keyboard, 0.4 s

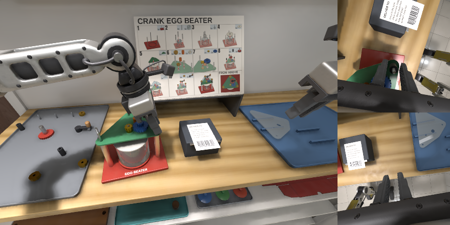R 290 191 256, -7 94 33, 98 0 20, 18. L -35 270 297, 29 95 6, 20 0 -98, 27. Base. Camera 419, 0 60 80, 100 0 0

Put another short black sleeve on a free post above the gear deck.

L> r10
